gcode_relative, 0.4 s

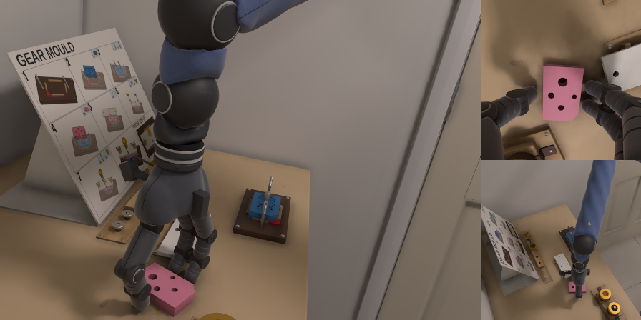R 743 -51 843, 0 0 -100, -1 -100 0, 66, tips 0 -45 177, 15 43 178, -15 43 178. Base. Camera 438 355 1243, 44 -81 -38, -84 -52 16

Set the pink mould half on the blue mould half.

G91 G1 X-0.3 Y0.0 Z0.3 A0.0 B0.0 C0.0 S58.0
M100 (thumb) 0.0 4.7 0.0
M100 (index) 0.0 -4.9 0.0
M100 (middle) 0.0 -4.9 0.0
